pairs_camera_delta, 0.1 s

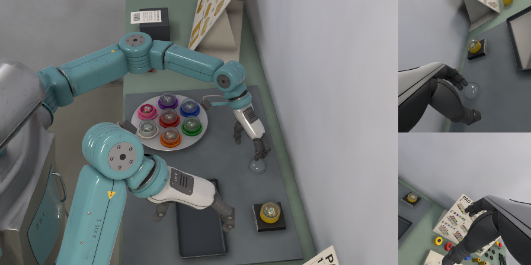R -12 146 759, 1 66 75, 100 5 -5, 96, tips 15 -12 123, 21 106 124, 4 106 125. L 139 45 1266, 0 66 75, -68 -55 48, 61, tips 15 -9 124, 21 -85 125, 4 -85 126. Base. Camera 1896, 0 -66 -75

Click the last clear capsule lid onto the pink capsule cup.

R: position x=+0 y=+0 z=+0 rotation rx=+0.0 ry=+0.0 rz=+0.0 | L: position x=+25 y=+23 z=-9 rotation rx=+0.0 ry=-0.2 rz=-1.0 grip=+1 thumb thumb_x=+0 thumb_y=+1 thumb_z=+0 index index_x=+0 index_y=+0 index_z=+0 middle middle_x=+0 middle_y=+0 middle_z=+0 | base forward=+0 left=+0 turn_left=+0.0
